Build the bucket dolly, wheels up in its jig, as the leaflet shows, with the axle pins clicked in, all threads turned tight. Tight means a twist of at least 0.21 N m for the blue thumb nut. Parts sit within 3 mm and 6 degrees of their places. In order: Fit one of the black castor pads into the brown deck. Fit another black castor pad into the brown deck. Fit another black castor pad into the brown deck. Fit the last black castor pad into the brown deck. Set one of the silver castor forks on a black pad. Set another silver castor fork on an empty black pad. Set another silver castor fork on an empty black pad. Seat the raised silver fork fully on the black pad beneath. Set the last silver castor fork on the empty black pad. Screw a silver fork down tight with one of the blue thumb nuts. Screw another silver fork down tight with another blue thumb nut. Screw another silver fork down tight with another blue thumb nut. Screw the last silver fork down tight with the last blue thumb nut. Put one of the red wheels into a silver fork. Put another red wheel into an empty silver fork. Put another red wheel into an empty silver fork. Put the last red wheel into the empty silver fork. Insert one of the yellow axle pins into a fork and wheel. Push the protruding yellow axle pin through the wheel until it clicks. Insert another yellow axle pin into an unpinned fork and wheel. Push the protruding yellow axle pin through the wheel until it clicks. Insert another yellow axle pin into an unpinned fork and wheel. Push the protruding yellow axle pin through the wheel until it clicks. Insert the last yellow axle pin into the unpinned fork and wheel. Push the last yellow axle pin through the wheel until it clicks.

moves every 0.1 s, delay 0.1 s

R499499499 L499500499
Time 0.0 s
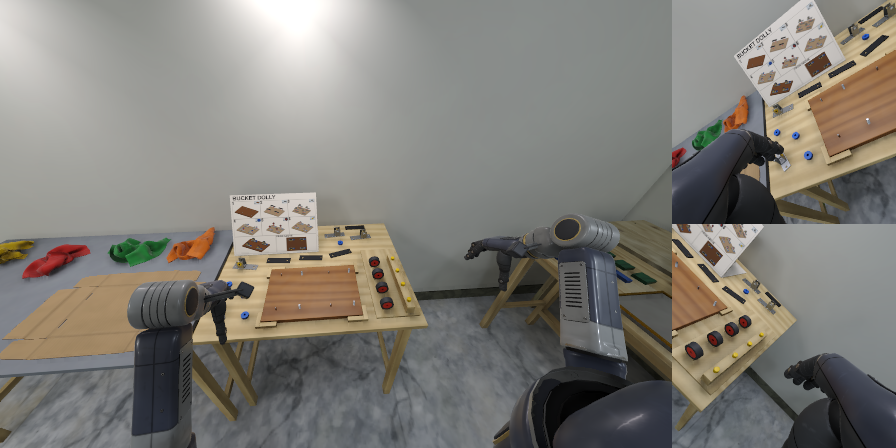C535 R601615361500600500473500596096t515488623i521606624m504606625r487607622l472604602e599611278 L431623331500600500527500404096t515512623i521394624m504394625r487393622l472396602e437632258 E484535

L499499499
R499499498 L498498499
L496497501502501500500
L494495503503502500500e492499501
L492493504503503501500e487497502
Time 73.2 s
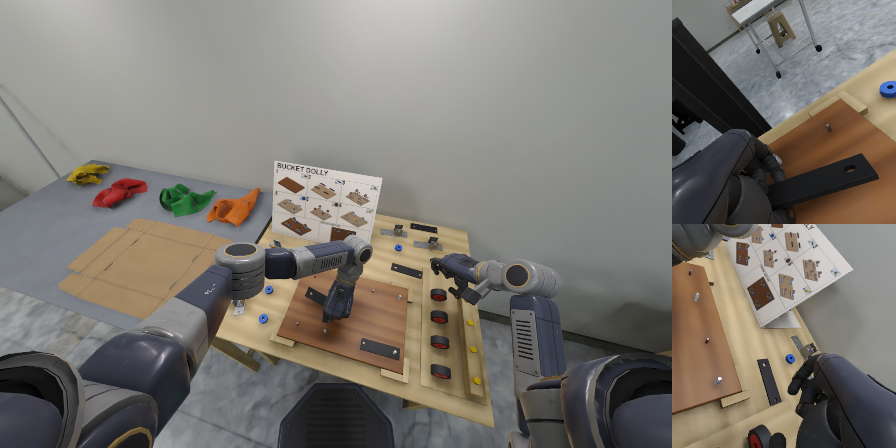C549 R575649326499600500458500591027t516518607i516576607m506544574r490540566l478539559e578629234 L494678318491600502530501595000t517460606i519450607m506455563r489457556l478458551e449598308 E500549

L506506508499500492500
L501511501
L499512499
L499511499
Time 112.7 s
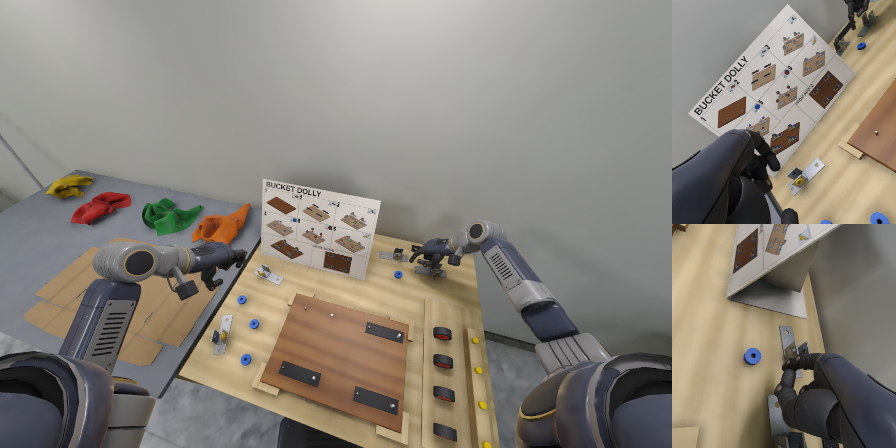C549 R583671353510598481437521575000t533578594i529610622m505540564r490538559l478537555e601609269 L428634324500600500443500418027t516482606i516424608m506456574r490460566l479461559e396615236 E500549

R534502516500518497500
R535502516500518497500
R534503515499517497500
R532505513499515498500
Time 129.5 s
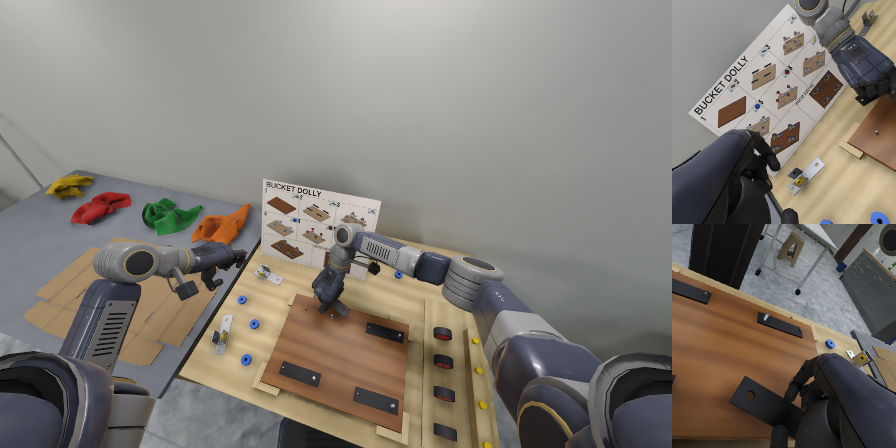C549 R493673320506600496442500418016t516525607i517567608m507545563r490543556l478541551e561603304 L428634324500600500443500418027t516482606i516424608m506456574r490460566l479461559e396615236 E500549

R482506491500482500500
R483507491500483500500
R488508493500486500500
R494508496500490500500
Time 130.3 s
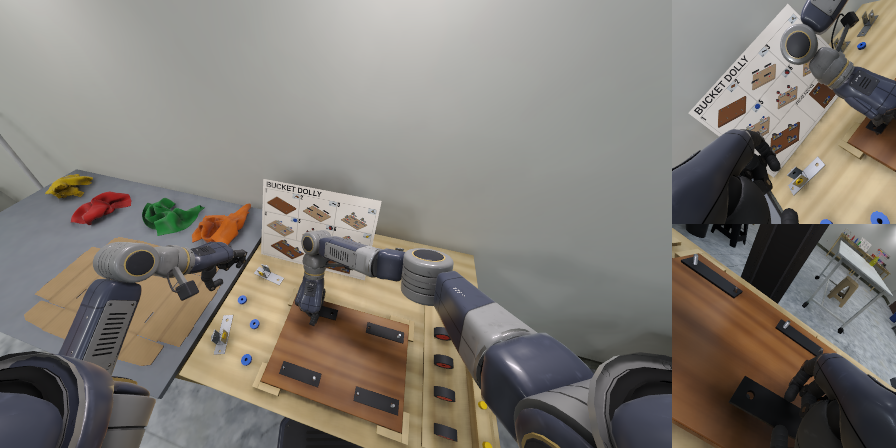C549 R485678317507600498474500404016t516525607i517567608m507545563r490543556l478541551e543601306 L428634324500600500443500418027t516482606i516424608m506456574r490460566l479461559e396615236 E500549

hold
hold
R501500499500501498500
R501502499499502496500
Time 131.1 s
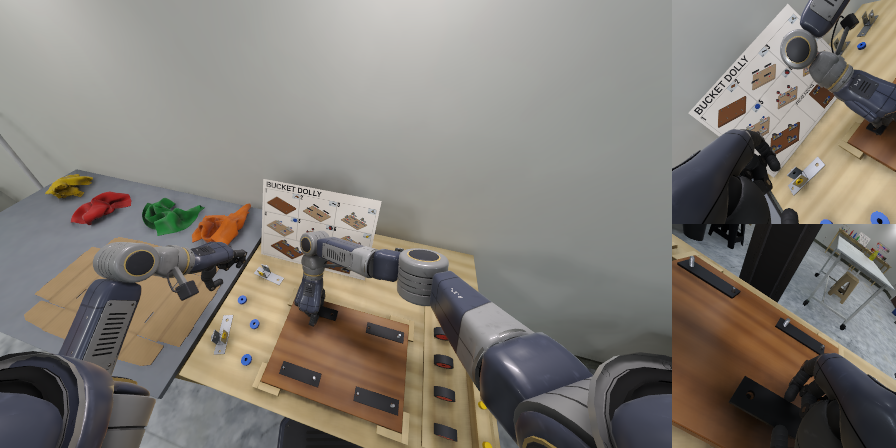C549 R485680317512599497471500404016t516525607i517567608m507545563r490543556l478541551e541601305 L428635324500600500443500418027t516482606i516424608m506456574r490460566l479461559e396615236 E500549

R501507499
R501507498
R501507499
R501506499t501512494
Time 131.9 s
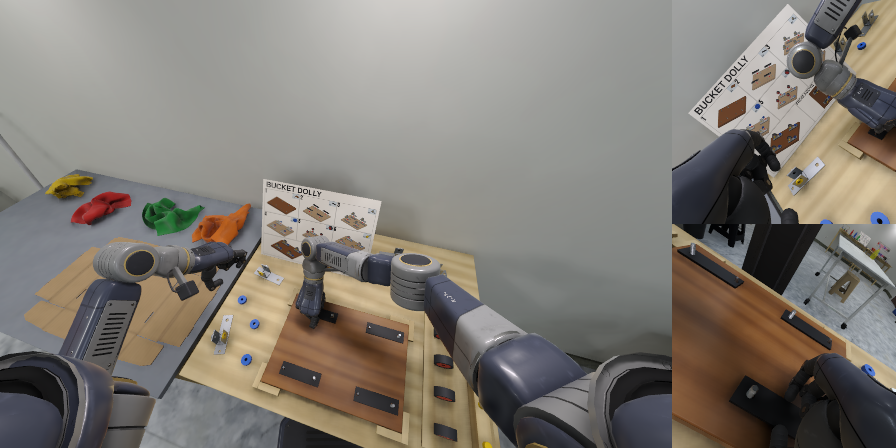C549 R485685317511599497472500404016t517525607i517567608m507545563r490543556l478541551e537603304 L428635324500600500443500418027t516482606i516424608m506456574r490460566l479461559e396615236 E500549

hold
hold
hold
R502500498
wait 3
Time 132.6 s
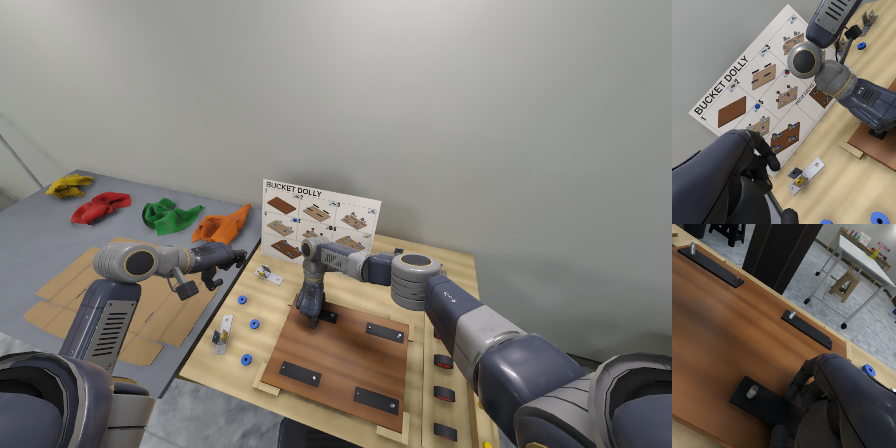C549 R485685317511599497472500404016t517525607i517567608m507545563r490543556l478541551e538603304 L428635324500600500443500418027t516482606i516424608m506456574r490460566l479461559e396615236 E500549

Lt501500501i500499502m500500501
Lt502504508i500493510m499499512
Lt502513515i501482516m499490532
Lt498523515i505475513m499461546
Lt498524508i507481505m501441536
Li504493501m501457518
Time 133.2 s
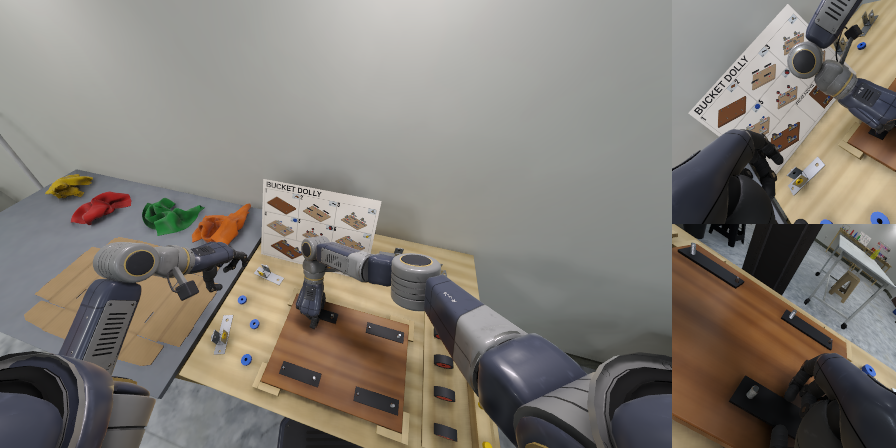C549 R485685317511599497472500404016t516525607i517567608m507545563r490543556l478541551e538603304 L428635324500600500443500418069t516501623i519400625m505433618r490460566l479461559e396615236 E500549

Li503497500m501476502
Lt499503500m501490499
hold
hold
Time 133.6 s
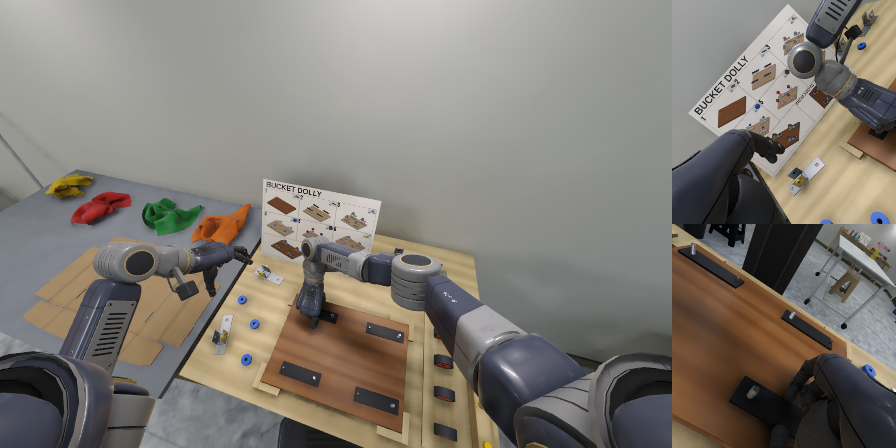C549 R485685317511599497472500404016t516525607i517567608m507545563r490543556l478541551e538603304 L428635324500600500443500418096t515512623i523395625m506396625r490460566l479461559e396615236 E500549

R501500499t501508497i502491497 Lt500494502i500506501m500507500
Rt500502499i500498499 Lt500486502i500512501m500512500
Rt500499500i500501500 Lt500486501m500512500
Rt499497500i499503500 Lt500490499i501505498m500512500
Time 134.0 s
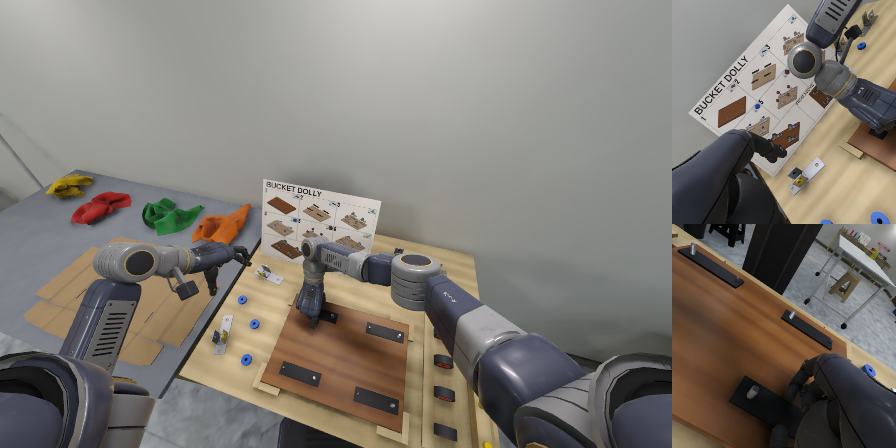C549 R485685317511599497472500404016t517525607i517567608m507545563r490543556l478541551e538603304 L428635324500600500443500418083t515502625i523406627m507404625r490460566l479461559e396615236 E500549

Rt499496500i499504500 Lt500492499i501507499m500512500
Rt499495500i499507500m500500501r500499501l500500501 Lt500489500i500510500m500512500
Rt500496500i499506500m500499505r500498503 Lt500493500i500510500m500505500
Rm500499506r501497504l501498505 Lt500495500i500504500m500503500
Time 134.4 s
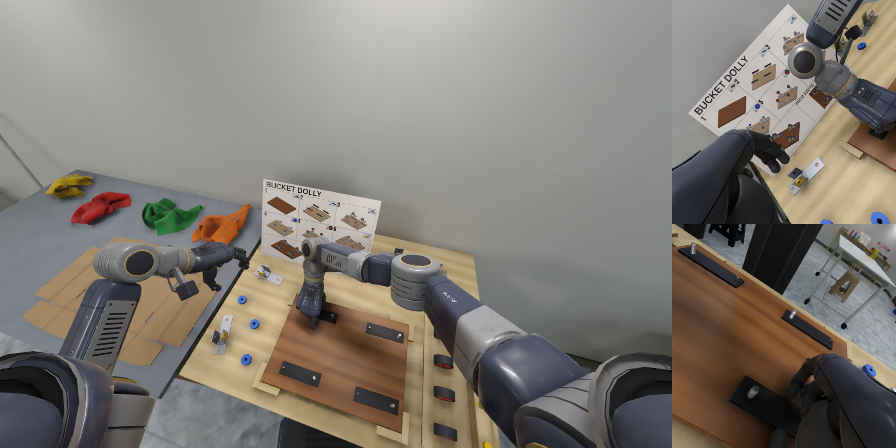C549 R485686316511599497472500404024t516520607i516573608m507545563r490542557l478541552e538603304 L428634324500600500443500418058t515490624i524416626m507418625r490460566l479461559e396615236 E500549

Ri500501499m500500506r500499506l501499503 Lt500499500i500499500
Rm500500506l501498504 Lt500493500i500502500m500505500r500500498l500499499
Rm500500505r500500502l501499503 Lt500499500i500501500m500501500r499500500l500499501
Rr500500502 Lt500494499i500505499m500503499r500500499l500499500
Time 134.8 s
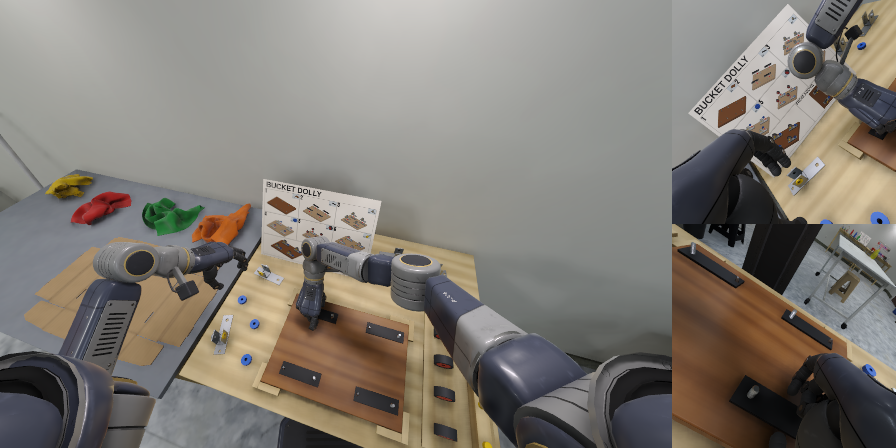C549 R485686317511599497472500404026t516518607i516575608m507544572r490541563l479539556e538603304 L428634324500600500443500418050t515485624i524419626m506422625r490460565l478461559e396615236 E500549

R501497499r500500502l500500502 L501501500t500502500i500501500m500498500r500500501l501500501
R501490499m500500501r500500502e504494505 L502505505500499500500
R503483499500501500500r500500502l500500501 L503511510500498500500
R509478500500504500500 L504518517500497500500
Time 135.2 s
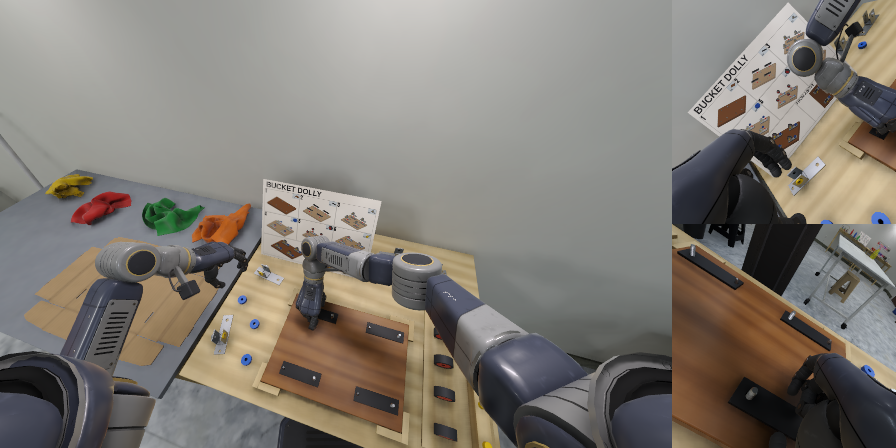C549 R485683317512599497471501404026t516518607i516575607m507544574r490540565l478539559e541601306 L428636326500600500444500417050t515485624i524420625m506420625r490460566l479461560e397616237 E500549

R517477501500508500500 L505525523500495500500
R524480502500514501500 L505531529501493501500
R528485502500518501500 L506535533501492501500
R529488502500519501500e545505491 L506537535501492500500
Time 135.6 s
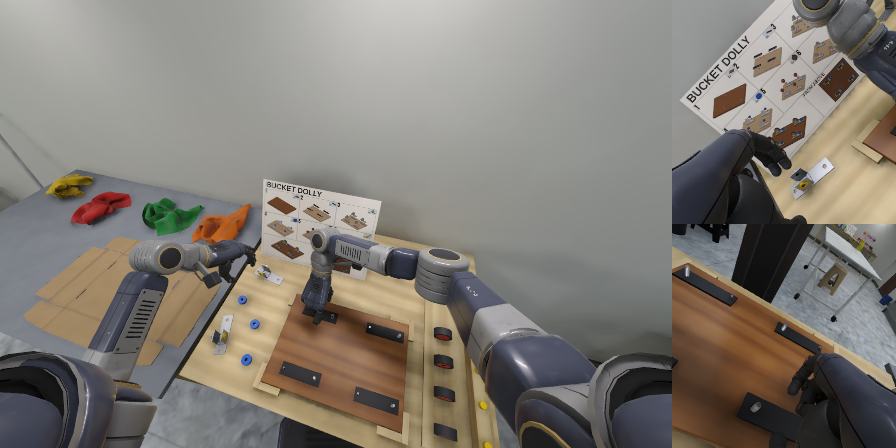C549 R493674317510599496456500410026t516518607i516575607m507544574r490540566l479539559e559603305 L430649337500600500451500413051t515486624i524420626m506420625r490460566l479461560e401619245 E500549

R527490502500519501500e542504488 L505537534501492500500
R526491502500519501500 L504535529501493500500
R525492501501518500500 L504532522501494500500
R525492501501518500500 L502525513501496500500
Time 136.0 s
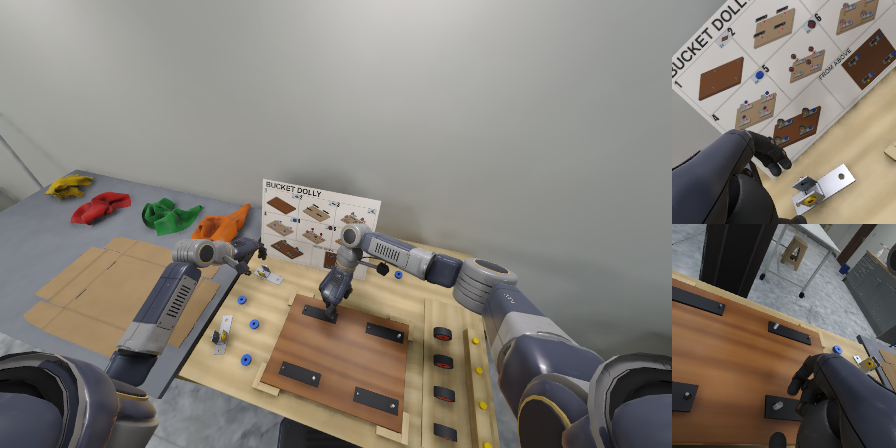C549 R504670318507600494432500426026t516518607i516575607m507544574r490540566l479539559e577605298 L432665351500600499460500408051t515486624i524420626m506420625r490460566l479461560e404621253 E500549

R524492502500519501500 L501517505501497501500e503501504
R524493501500519501500 L500508501
R523493501501519500500
R523493501501519500500e524503475
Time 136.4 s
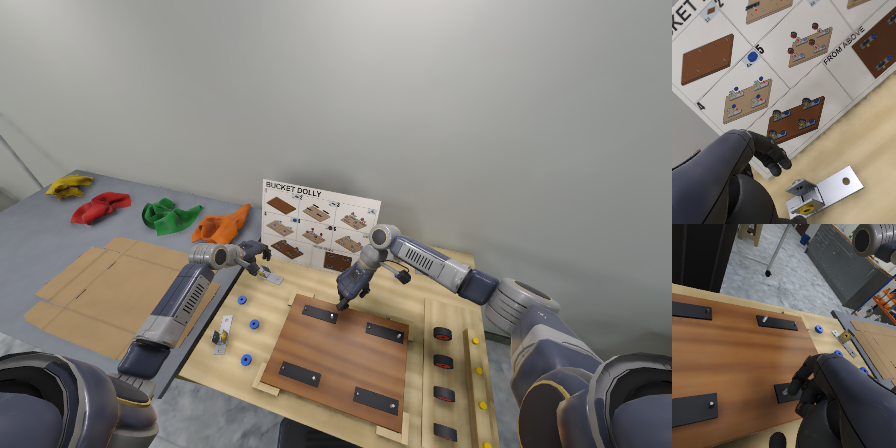C549 R514667320504600493414500449026t516518607i516575607m507544574r490540566l479539559e589608286 L432671354499600500463500407051t515486624i524420626m506420625r490460566l479461560e405622254 E500549

R523494501501519501500e522502475
R523494502501518500500
R522493502501518500500
R522493501501519500500
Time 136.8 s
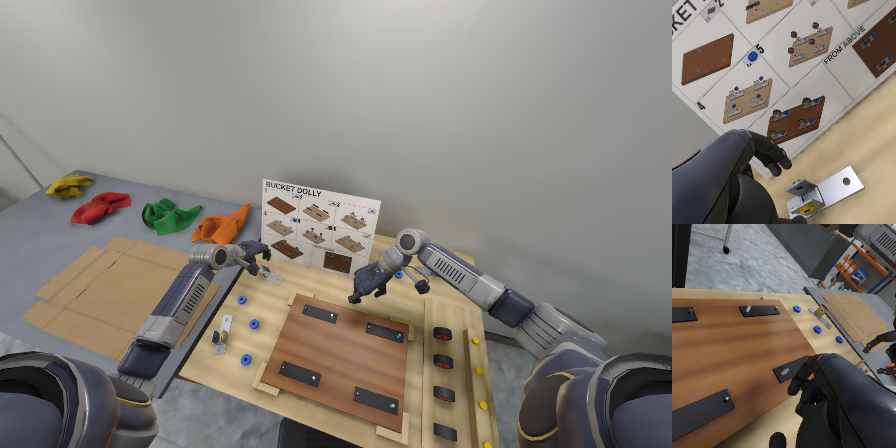C549 R524664321502600494403500475026t516518607i516575607m507544574r490540566l479539559e598609274 L432671354499600500463500407051t515486624i524420626m506420625r490460566l479461560e405622254 E500549

R522494501500519500500
R521494501501519500500
R521493501501519500500
R522493501501518500500
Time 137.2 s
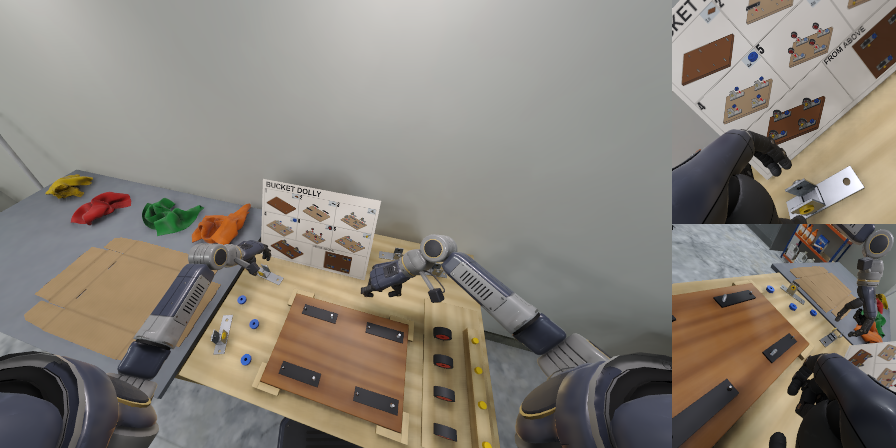C549 R533661322500600495400500505026t516518607i516575607m507544574r490540566l479539559e602611261 L432671354500600500464500407051t515486624i524420626m506420625r490460566l479461560e405622254 E500549

R522494501501518500500e506500475
R522494501501519500500
R523493502501519500500
R523493502501519500500
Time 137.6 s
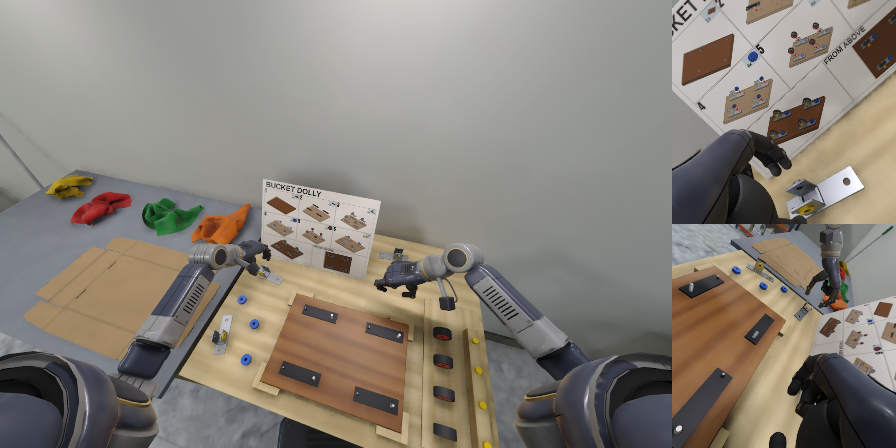C549 R543659323498600497406499533026t516518607i516575607m507544574r490540566l479539559e604612249 L432671354499600500464500407051t515486624i524420626m506420625r490460566l479461560e405622254 E500549

R522493501500519499500
R522493501500519499500
R523493501501518499500
R525493501501518499500
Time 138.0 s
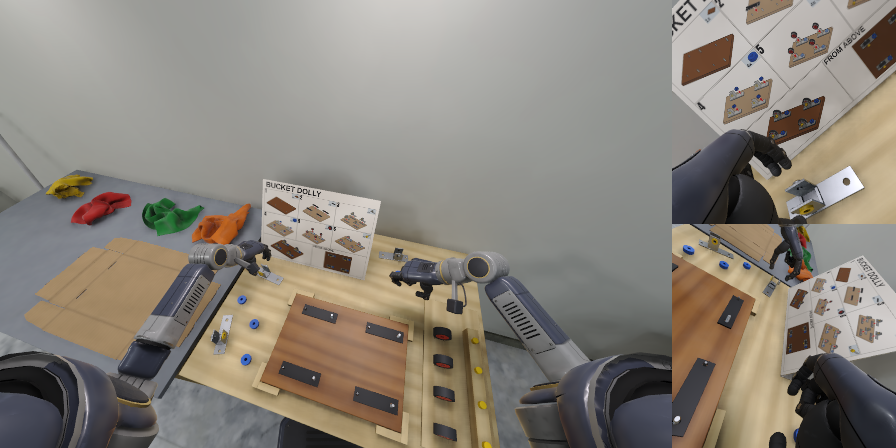C549 R553656324498600498419500559026t516518607i516575607m507544574r490540566l479539559e603613239 L432671354499600500463500407051t515486624i524420626m506420625r490460566l479461560e405622255 E500549

R526493502501519499500
R526492502501519499500
R526492502501518499500e498499487
R526492502500517499500
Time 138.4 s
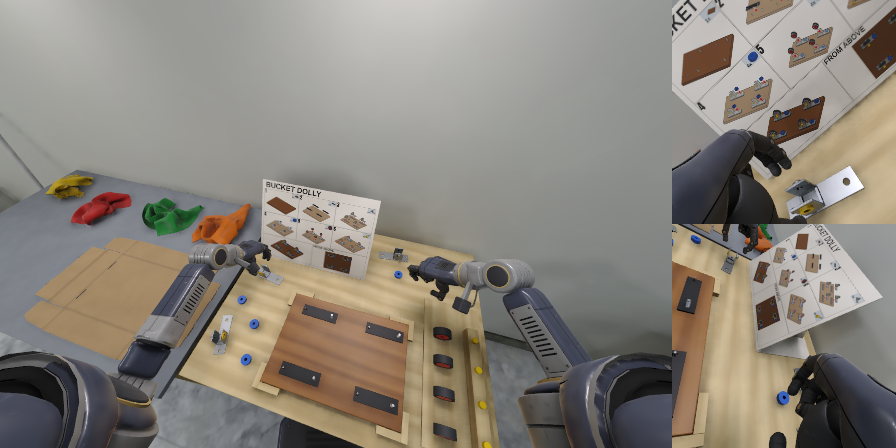C549 R565652325499600500439499579026t516518607i516575607m507544574r490540566l479539559e601613232 L432671354499600500464500407051t515486624i524420626m506420625r490460566l479461560e405622255 E500549

R524493501500515499500
R519494501500511500500
R513496500500508500500
R506498499
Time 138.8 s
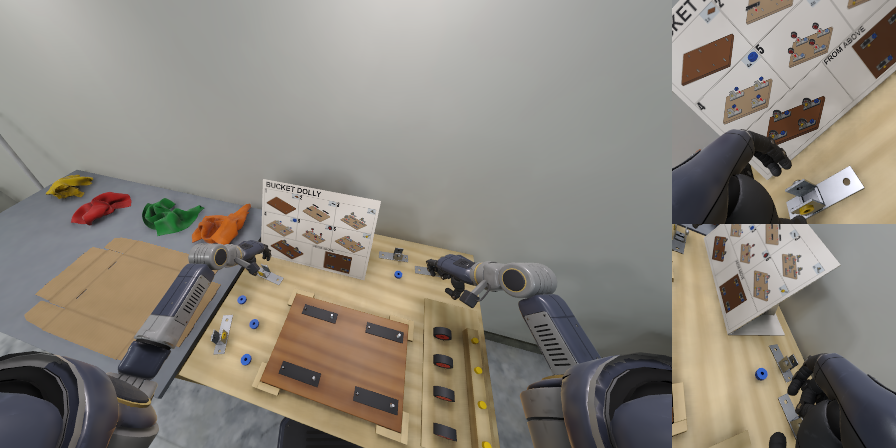C549 R574650326499600500456500590026t516518607i516575607m507544574r490540566l479539559e601613229 L432671354499600500464500407051t515486624i524420626m506420625r490460566l479461560e404622255 E500549

R501499499
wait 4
R499500499
hold
hold
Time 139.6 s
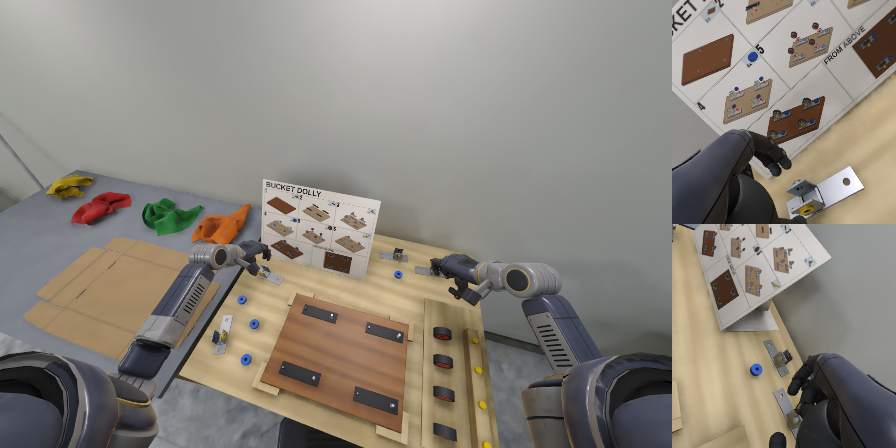C549 R575650326499600500458500591026t516518607i516575607m507544574r490540566l479539559e600613229 L432671354499600500464500407051t515486624i524420626m506420625r490460566l479461560e405622255 E500549

R499499499 L500505500500502499500
L499511501500504499500
L499514501501504500500
L499514500
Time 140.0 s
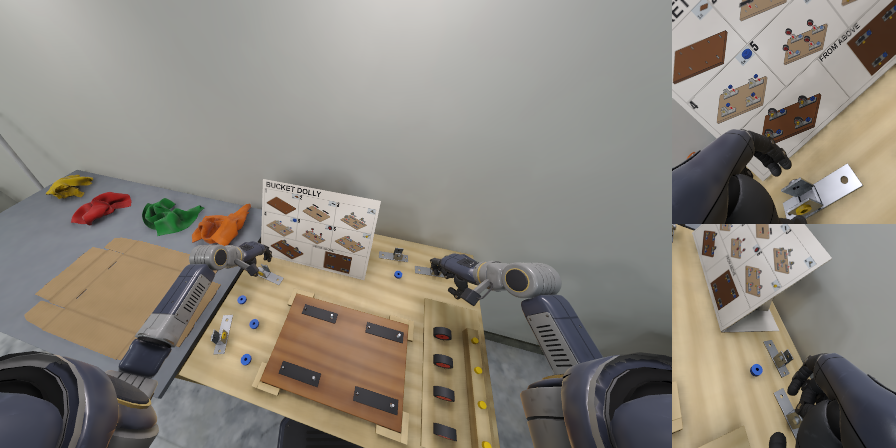C549 R575650326499600500458500591026t516518607i516575607m507544574r490540566l479539559e600613229 L431675355500600500459500409051t515486624i524420626m506420625r490460566l479461560e405622256 E500549

L500512500500501500500
L500509499
L500504499
hold
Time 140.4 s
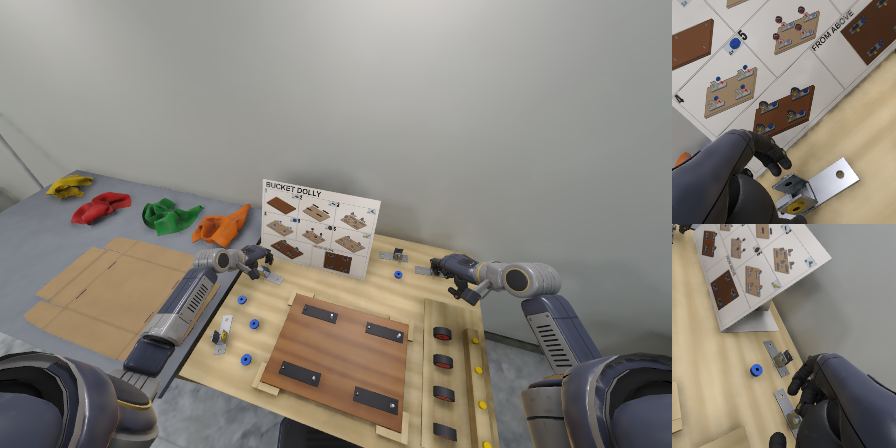C549 R575650326499600500458500591026t516518607i516575607m507544574r490540566l479539559e600613229 L431679355500600500459500409051t515486624i524420626m506420625r490460566l479461560e405622256 E500549

hold
L499500499t500496500i500504500m500504500
L499501499t500495500i500505500m500505500
Lt500495500i500505500m500505500
L500500499t500496500i500506500m500505500
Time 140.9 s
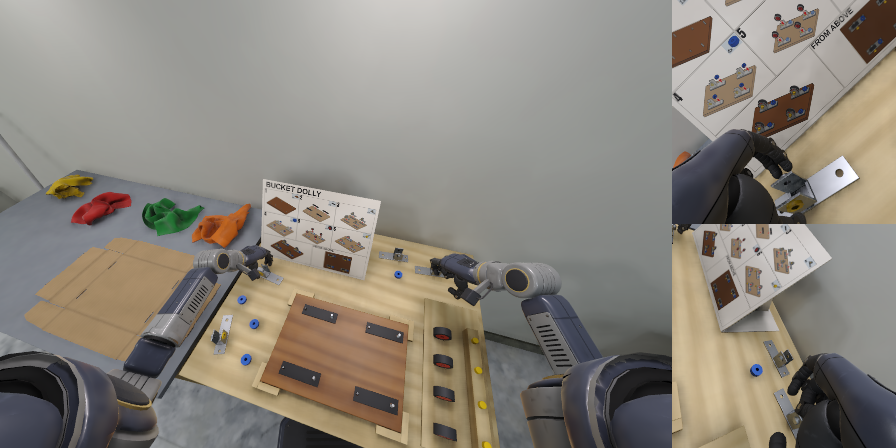C549 R575650326499600500458500591026t516518607i516575607m507544574r490540566l479539559e600613229 L431680355500600500459500409042t515482624i524425626m506425625r490460566l479461560e405622256 E500549

L500500499t500496500i500506500m500505500
L500501499t500496500i500506500m500505500
Lt500496500i500500499m500505500
Lt500501500i500498500m500505500
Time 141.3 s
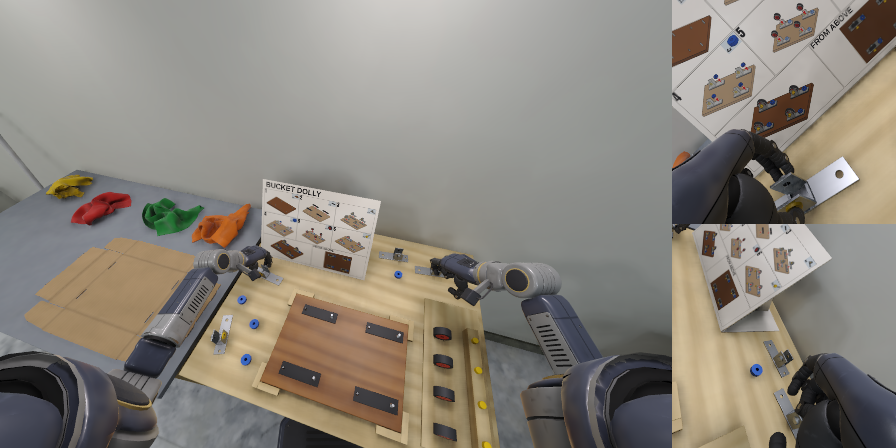C549 R575650326499600500458500591026t516518607i516575607m507544574r490540566l479539559e600613229 L431680355500600500459500409034t515478625i524429625m506431626r490460566l479461560e406622256 E500549

Lt500496499i499504499m500502499
Lt501488497i499509499m500505498r500500497l500500498
L500498499t501489498i499507499m500503498
L500492499t501488498i499506499m500504499r500500497l501500497
L500485499t501487497i499507498m500505498r500500497
